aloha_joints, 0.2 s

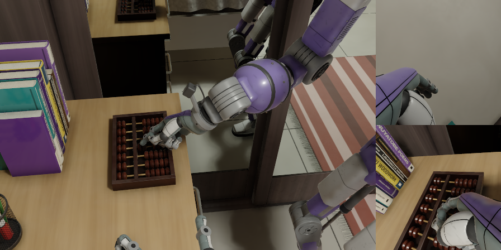R joints 29 13 -36 104 -18 -76 140, 510 -76 53, 65 46 -60, 23 -88 -42, 0, tips 33 78 95, 28 110 121, 6 41 64, -10 38 59. L joints 19 51 -19 92 13 35 119, 500 244 240, 33 -94 11, -90 -35 -26, 96, tips 15 12 123, 21 -106 124, 4 -106 125, -13 -107 122. Torso joints 481. Camera 499 523 704, -8 -72 -69, -99 11 0
[0.333, 0.898, -0.324, 1.601, 0.224, 0.603, 2.068, 1.00, 0.015, 0.012, 0.123, 0.021, -0.106, 0.124, 0.004, -0.106, 0.125, -0.013, -0.107, 0.122, 0.500, 0.219, -0.622, 1.807, -0.307, -1.329, 2.443, 0.00, 0.033, 0.078, 0.095, 0.028, 0.110, 0.121, 0.006, 0.041, 0.064, -0.010, 0.038, 0.059, 0.481]

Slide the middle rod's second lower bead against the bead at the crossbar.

[0.335, 0.898, -0.326, 1.599, 0.224, 0.603, 2.069, 1.00, 0.015, 0.012, 0.123, 0.021, -0.106, 0.124, 0.004, -0.106, 0.125, -0.013, -0.107, 0.122, 0.547, 0.202, -0.604, 1.773, -0.281, -1.333, 2.417, 0.00, 0.032, 0.078, 0.095, 0.027, 0.110, 0.121, 0.005, 0.040, 0.064, -0.010, 0.037, 0.059, 0.481]
